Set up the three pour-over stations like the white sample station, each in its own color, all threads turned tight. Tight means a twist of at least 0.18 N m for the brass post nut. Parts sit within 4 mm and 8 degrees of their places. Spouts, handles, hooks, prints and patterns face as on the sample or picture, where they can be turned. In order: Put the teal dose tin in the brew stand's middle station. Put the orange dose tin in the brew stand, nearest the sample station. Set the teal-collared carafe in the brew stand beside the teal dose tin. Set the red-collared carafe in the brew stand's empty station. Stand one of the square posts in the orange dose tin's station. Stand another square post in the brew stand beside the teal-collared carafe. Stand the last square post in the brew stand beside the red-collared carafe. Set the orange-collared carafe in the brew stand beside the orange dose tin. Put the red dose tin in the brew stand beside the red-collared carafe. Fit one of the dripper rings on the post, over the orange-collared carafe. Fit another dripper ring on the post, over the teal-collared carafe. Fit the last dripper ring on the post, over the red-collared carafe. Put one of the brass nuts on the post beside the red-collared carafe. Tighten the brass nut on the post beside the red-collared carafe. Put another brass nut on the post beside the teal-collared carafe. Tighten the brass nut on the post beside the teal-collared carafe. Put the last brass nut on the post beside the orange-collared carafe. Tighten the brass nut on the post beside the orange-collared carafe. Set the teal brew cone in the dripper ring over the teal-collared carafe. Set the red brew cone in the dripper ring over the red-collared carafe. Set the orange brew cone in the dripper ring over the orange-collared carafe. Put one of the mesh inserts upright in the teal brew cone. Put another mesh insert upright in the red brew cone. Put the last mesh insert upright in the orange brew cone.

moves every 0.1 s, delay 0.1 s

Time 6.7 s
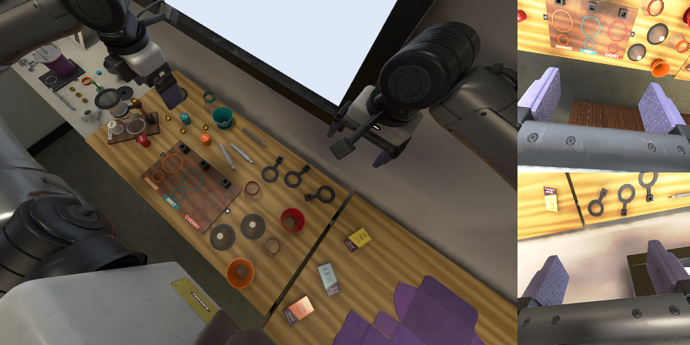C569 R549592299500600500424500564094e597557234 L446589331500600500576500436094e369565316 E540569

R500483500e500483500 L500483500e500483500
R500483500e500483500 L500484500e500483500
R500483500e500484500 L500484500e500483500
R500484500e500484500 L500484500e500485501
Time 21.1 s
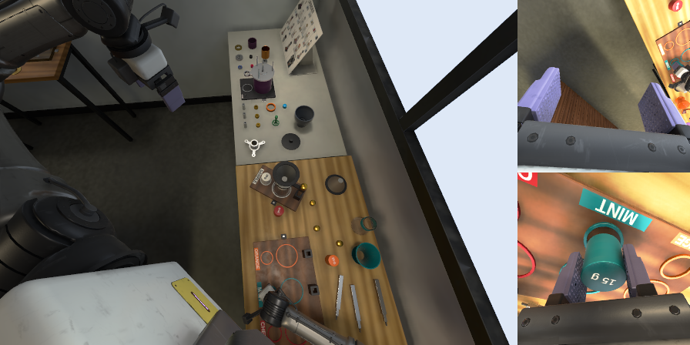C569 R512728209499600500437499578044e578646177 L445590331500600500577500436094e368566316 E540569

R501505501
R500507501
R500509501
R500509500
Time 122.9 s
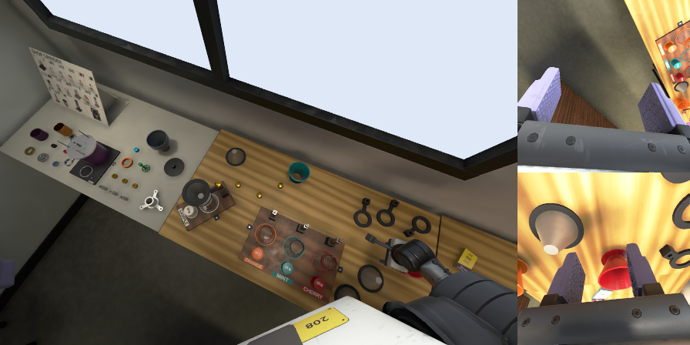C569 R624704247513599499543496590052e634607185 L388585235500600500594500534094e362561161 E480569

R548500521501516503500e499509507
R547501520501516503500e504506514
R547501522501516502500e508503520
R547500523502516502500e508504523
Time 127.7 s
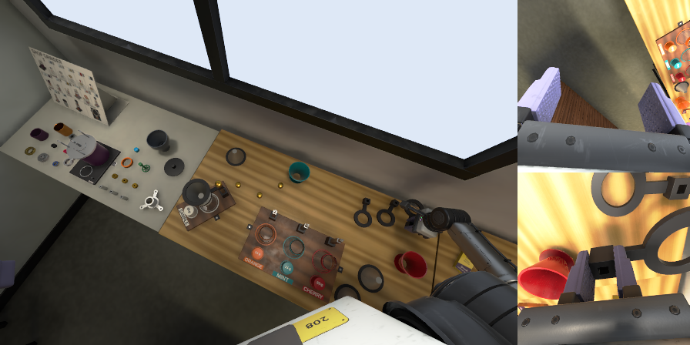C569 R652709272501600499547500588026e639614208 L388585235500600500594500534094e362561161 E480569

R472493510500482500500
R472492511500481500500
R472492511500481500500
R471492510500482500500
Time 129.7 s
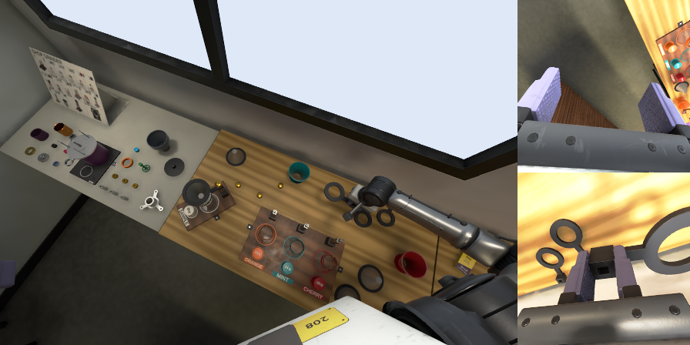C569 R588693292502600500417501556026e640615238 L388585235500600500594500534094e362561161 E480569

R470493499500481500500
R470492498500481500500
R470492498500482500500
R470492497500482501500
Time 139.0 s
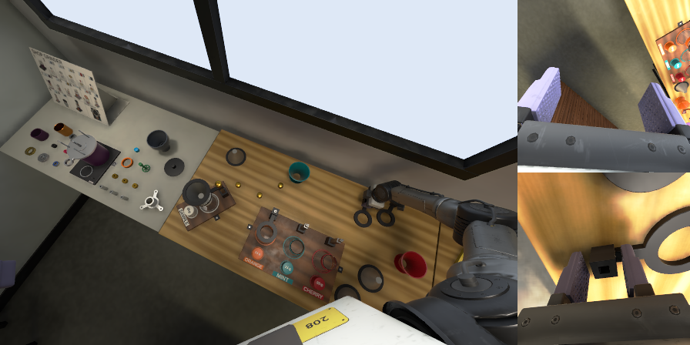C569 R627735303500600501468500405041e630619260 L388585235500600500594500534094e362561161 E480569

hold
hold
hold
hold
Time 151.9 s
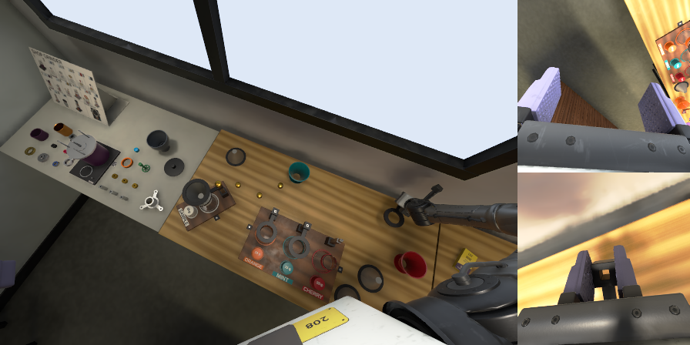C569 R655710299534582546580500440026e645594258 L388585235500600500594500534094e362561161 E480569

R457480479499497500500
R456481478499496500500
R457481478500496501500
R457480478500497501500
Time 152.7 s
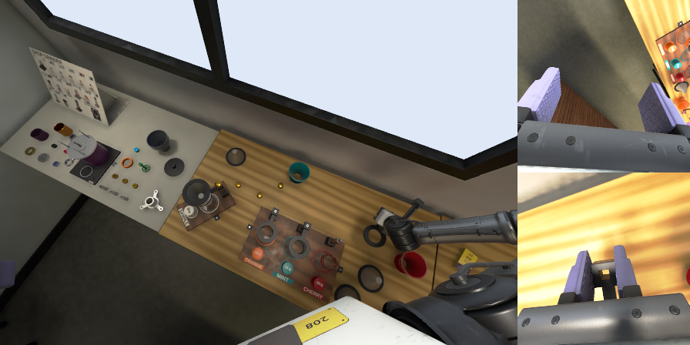C569 R615691279529583548586500449026e648585257 L388585235500600500594500534094e362561161 E480569

R457481478500497500500
R456481478500497500500
R456480479500496500500
R457480479500496500500e492524498
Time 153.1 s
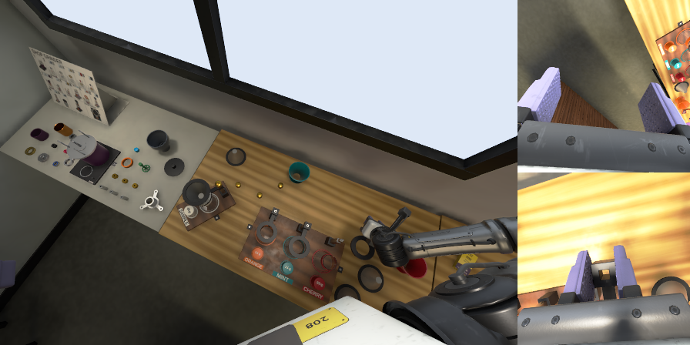C569 R596682270526583549589499454026e647592256 L388585235500600500594500534094e362561161 E480569

R458482478500497501500
R461487481500497501500
R467494483499497500500
R479508489
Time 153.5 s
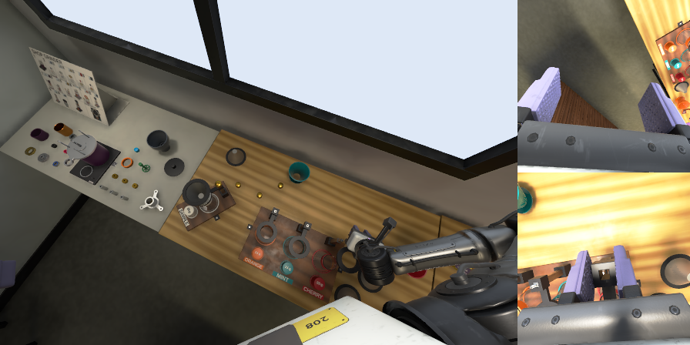C569 R580676261524583550591500458026e642605254 L388585235500600500594500534094e362561161 E480569

R490520495500499500500
R497521499
R499515500
R500508500499499501500
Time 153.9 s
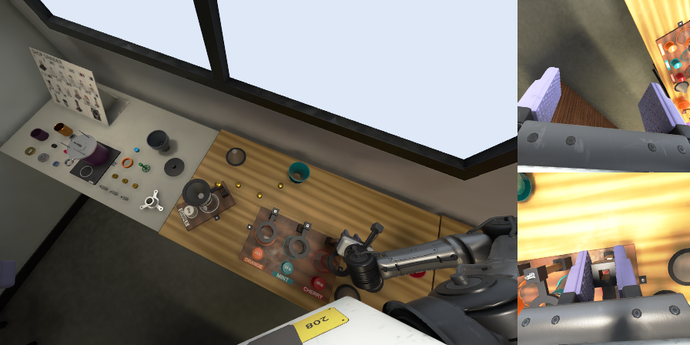C569 R577684260523583551591500459026e639612252 L388585235500600500594500534094e362561161 E480569

hold
R501500500500500500500
hold
hold
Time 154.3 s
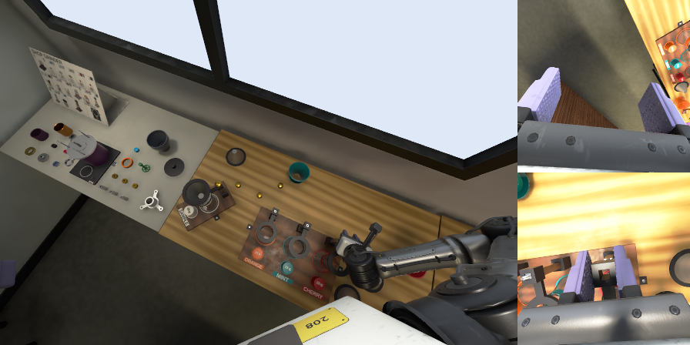C569 R577685260523583551591500459026e639611252 L388585235500600500594500534094e362561161 E480569

R500501500
R499503499499500500500
R499506499499501500500
R500508500
R500509500
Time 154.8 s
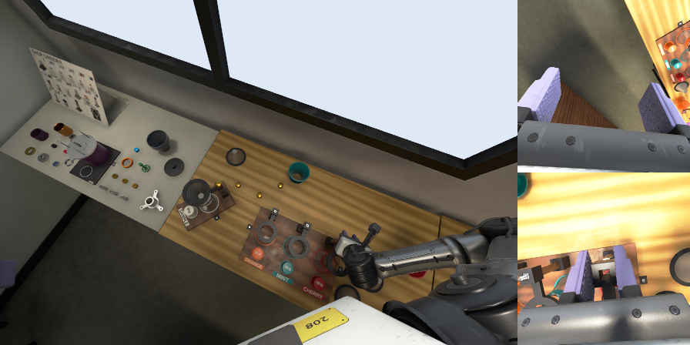C569 R577686260523583550591500459026e638612251 L388585235500600500594500534094e362561161 E480569

R500510499
R500510499
R500511500
R500511500
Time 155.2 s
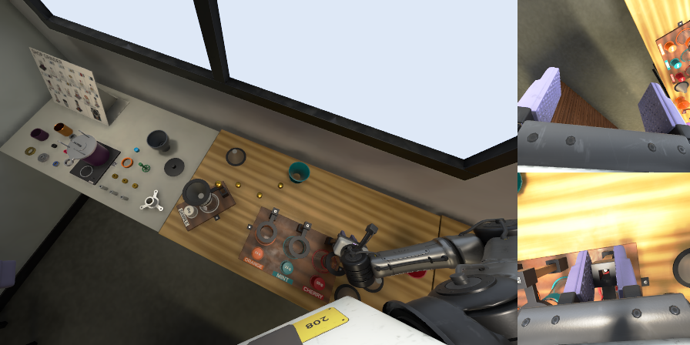C569 R577691260523583550591500458026e637615251 L388585235500600500594500534094e362561161 E480569

R500511500
R500511500
R500511500
R500510500
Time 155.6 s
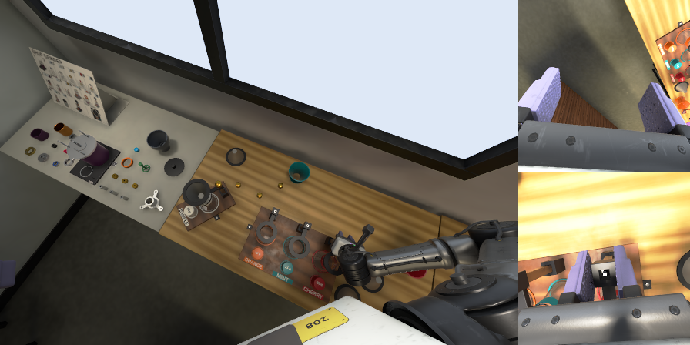C569 R577696260523583550591500458026e636617250 L388585235500600500594500534094e362561161 E480569

R500508500
R500504500
hold
hold
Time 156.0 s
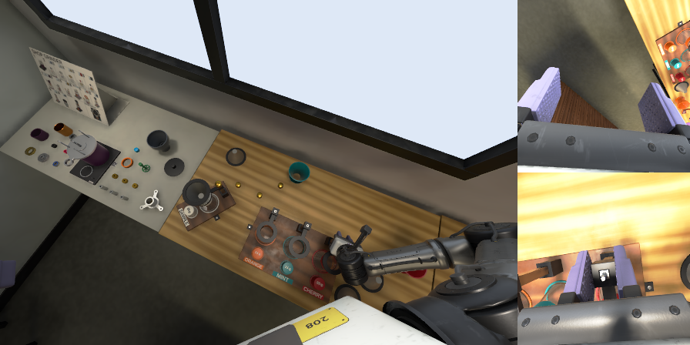C569 R577699260523583550591500458026e635618250 L388585235500600500594500534094e362561161 E480569

R500501499500500500514
hold
hold
hold
R500501500
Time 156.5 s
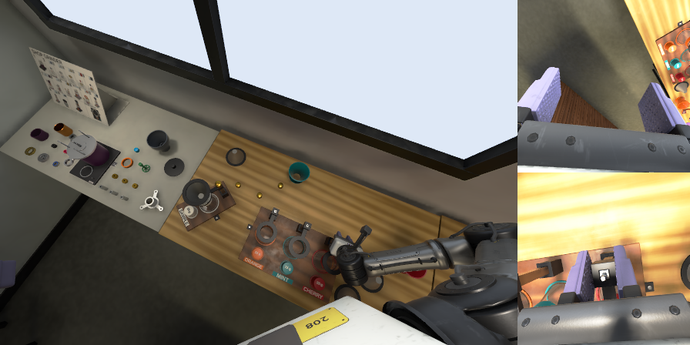C569 R577699260523583550591500458026e635618249 L388585235500600500594500534094e362561161 E480569

hold
hold
hold
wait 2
R500494500
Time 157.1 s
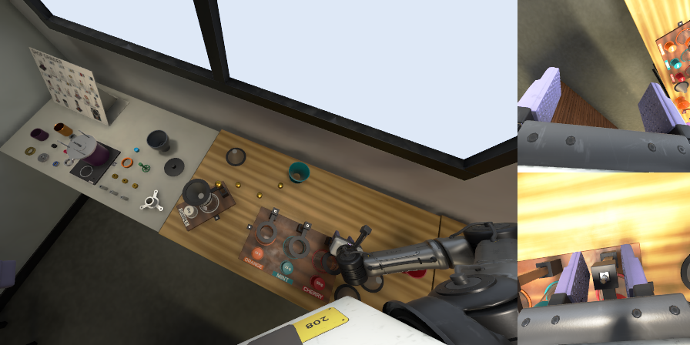C569 R577699260523583550591500458040e635618249 L388585235500600500594500534094e362561161 E480569

R500488500
R501478500
R500471500
R500469500
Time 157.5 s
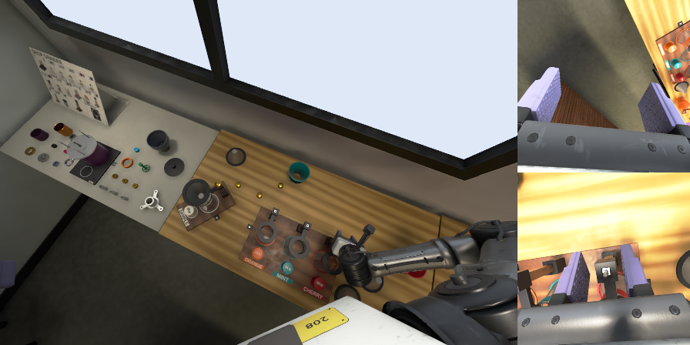C569 R577692260523583550591500458040e636616250 L388585235500600500594500534094e362561161 E480569

R500472500
R500483500
hold
R500500500
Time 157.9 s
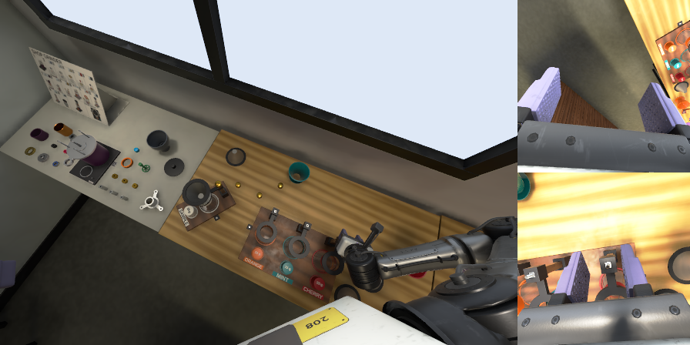C569 R577683260523583550591500458040e639611251 L388585235500600500594500534094e362561161 E480569

hold
hold
B500500496
B500500489
B501501480
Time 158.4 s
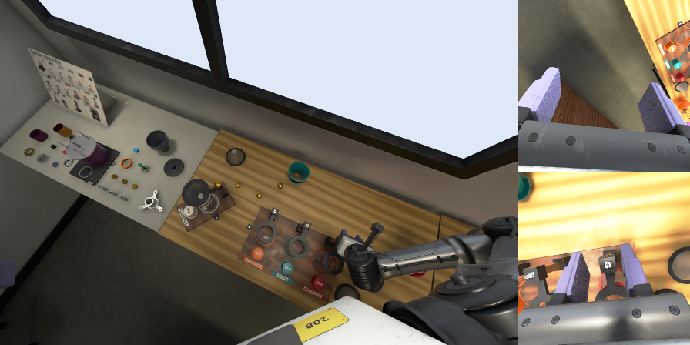C569 R578683259524583550590500457040e640611250 L388585237500600500594500533094e361561163 E480569

B501502472
B502502464
B502502457
B502503450
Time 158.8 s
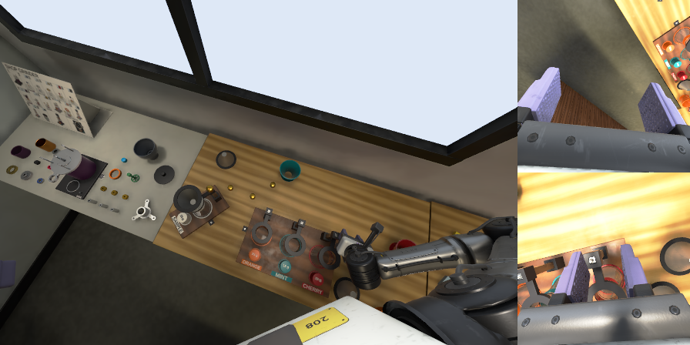C569 R581686259525583549589500455040e643614248 L391588241500600500595500531094e363564168 E480569

B503503444
B503504438
B503505433
B503505428
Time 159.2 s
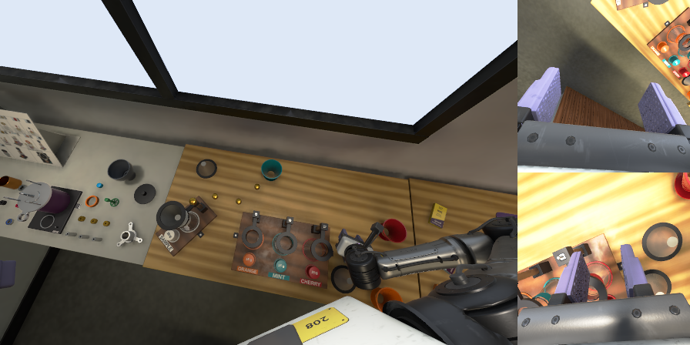C569 R579683257526583549588500453040e641611245 L389586244500600500596500528094e358561171 E480569

B503506424
B503506421
B502506419
B502507417
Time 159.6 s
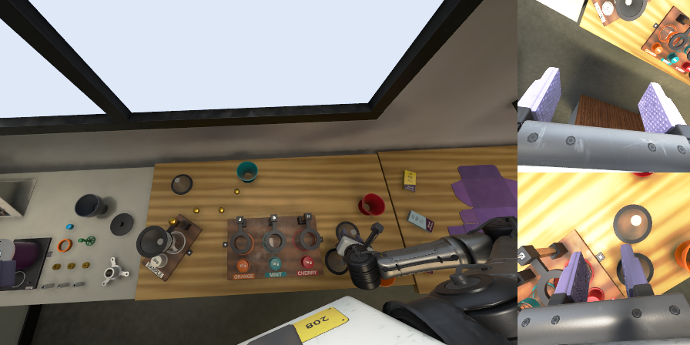C569 R581684257525583549589500454040e641612250 L390586241500600500595500530094e363562164 E480569

B502507417
B501507417
B501507417
B501507419
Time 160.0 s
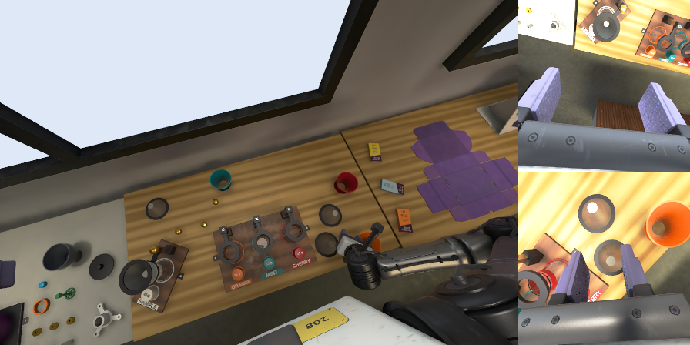C568 R584684264526583549588500453040e646612252 L394586250500600500596500529094e364562177 E480569

B500507422
B499506425
B499506429
B499505434
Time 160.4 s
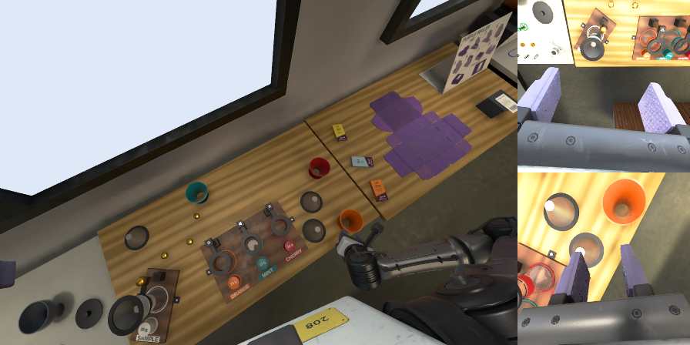C569 R581685258525583549589500455040e642613251 L391588241500600500595500531094e363563164 E480569

B499505439
B499504445
B499503452
B499503459
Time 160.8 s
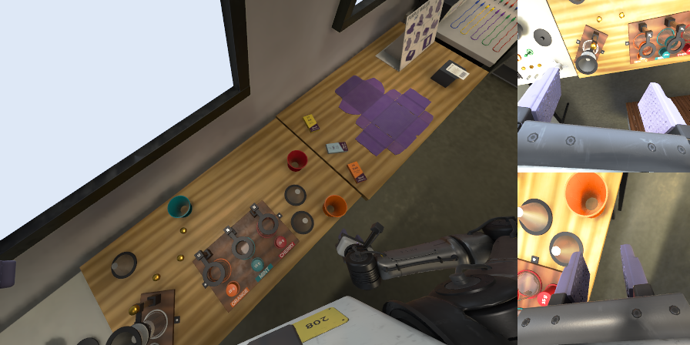C569 R582685255525583549589500455040e644613245 L392587237500600500595500531094e364563164 E480569

B499502466
B499502473
B499501482
B499501490
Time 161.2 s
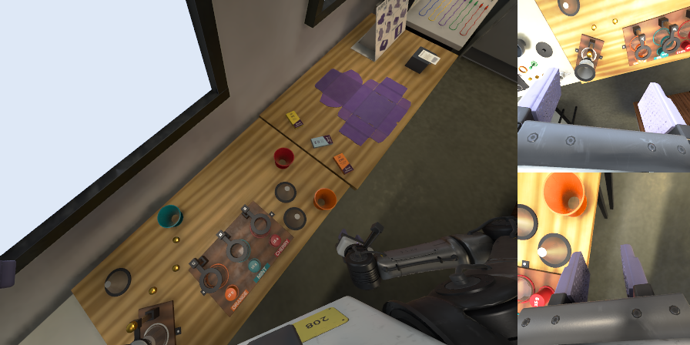C569 R579686261524583550591500458040e641614253 L390588238500600500594500533094e363564163 E480569

hold
hold
hold
hold
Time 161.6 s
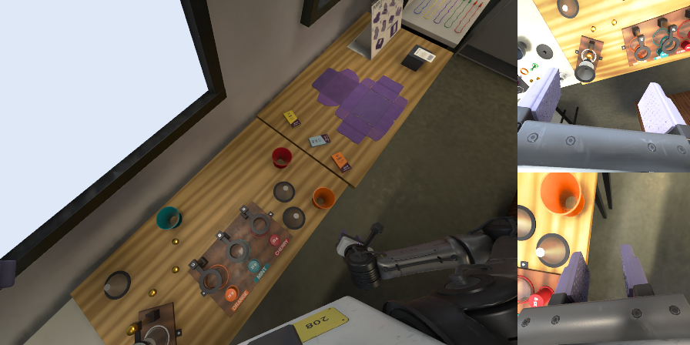C569 R579686261523583550591500458040e641614253 L390588237500600500594500534094e364564163 E480569

hold
L500503501500498500460
L501508501500495499460
L503516503500492498460
L504523504500488498464e500513501
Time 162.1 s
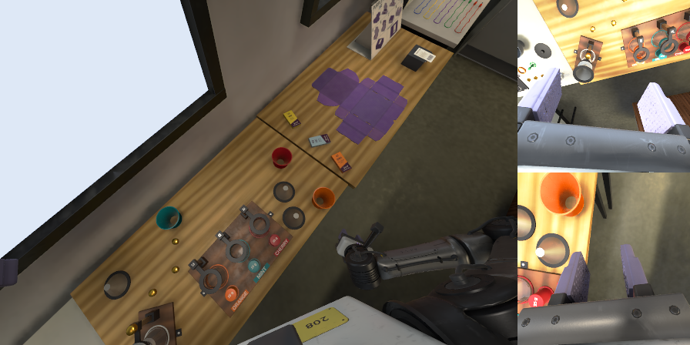C569 R579686261523583550591500458040e641614253 L390591238501600500592499539084e363567163 E480569

Re500500500 L504528505500484497500e500512500
L505532506501482497500e501514500
L505534506501481497500
L505534506500481496500e501517500
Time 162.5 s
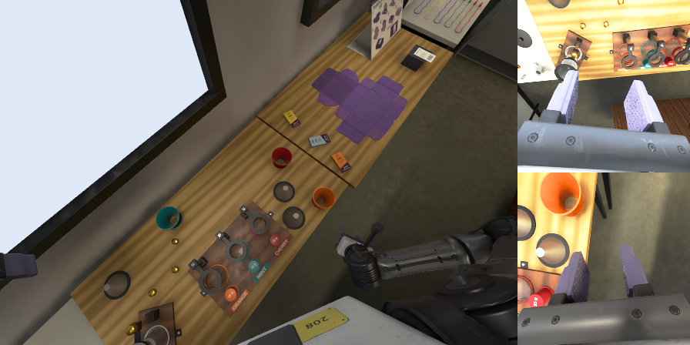C569 R579686261523583550591500458040e641614253 L392603240505600501580495560052e364573163 E480569

L505533507500481496500e501516500
L505533507501482497500e503521503
L505533507501482497500
L505534507500481497500
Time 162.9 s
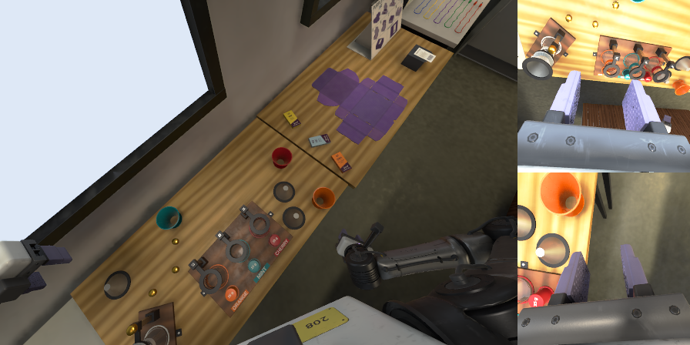C569 R579686261523583550591500458040e641614253 L394618243510599504560491579052e365582164 E480569

L505533507500481497500
L505533507501481496500
L505534506501481496500
L504534507500482497500
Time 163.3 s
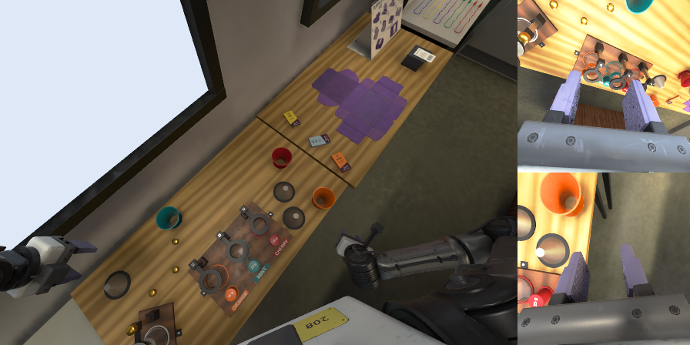C569 R579686261523583550591500458040e641614253 L396631245513599507538489592052e367591164 E480569

L504533507500482497500
L505533507501481497500
L505533506501481497500
L505534507500481497500
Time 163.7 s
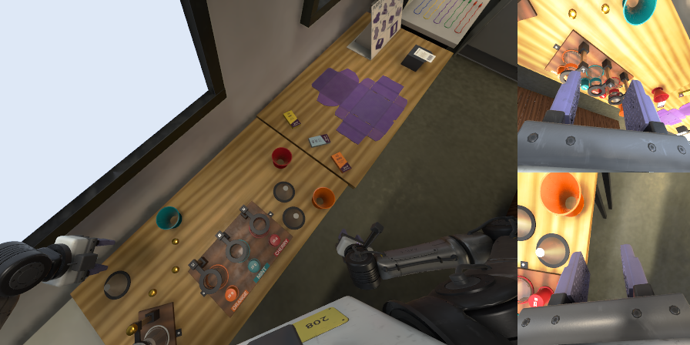C569 R579686261523583550591500458040e641614253 L398648249516598512506487599052e372606164 E480569

L504533507500481497500
L504533507501482497500
L504533507501482497500
L505534507500481496500
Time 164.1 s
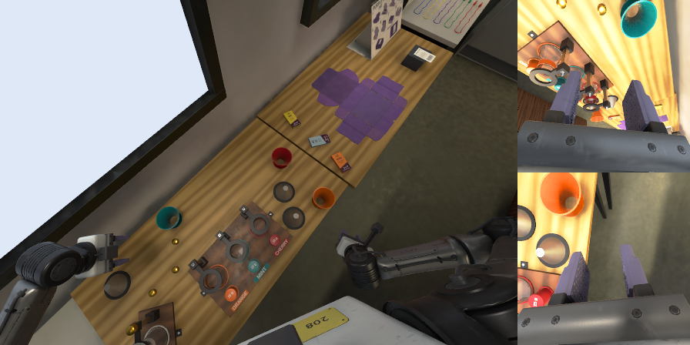C569 R579686261523583550591500458040e641614253 L400662252516597517478487597052e379618163 E480569

L505534507500481496500
L504533507501481497500
L504533506501481497500
L504533506500481497500
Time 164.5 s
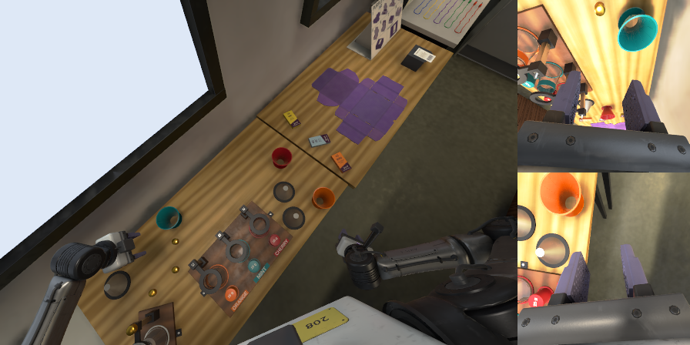C569 R579686261523583550591500458040e641614253 L402677255516596522451489586052e388629163 E480569

L504534507500481497500
L504533507501482497500
L504533507501482497500
L503533506500481497500
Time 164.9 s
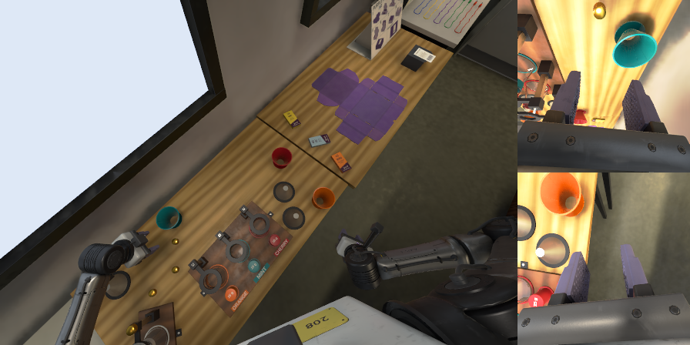C569 R579686261523583550591500458040e641614253 L404691258514595527429491569052e399639164 E480569

L504534507500481497500
L504535506501481497500
L503537505501481497500
L502540504500481497500
